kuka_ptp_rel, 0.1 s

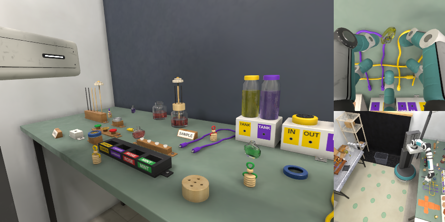R joints 1 55 76 1 48 -97, 697 3 113, 0 0 -100, -11 99 0, 60, tips 0 -38 147, 36 -12 146, 22 31 147, -22 31 147, -36 -12 146. Torso joints 764. Base. Camera 456 -189 249, -21 95 -21, 98 20 -5

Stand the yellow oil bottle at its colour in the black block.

PTP_REL {A1 0.07, A2 0.54, A3 -0.34, A4 0.00, A5 -0.20, A6 -0.07}
GRIP(58.4)
SET_thumb({thumb_x 0.0, thumb_y 1.5, thumb_z -0.6})
SET_index({index_x -1.7, index_y 0.6, index_z -0.1})
SET_middle({middle_x -0.9, middle_y -2.0, middle_z 0.3})
SET_ring({ring_x 0.9, ring_y -2.0, ring_z 0.3})
SET_little({little_x 1.6, little_y 0.6, little_z -0.1})
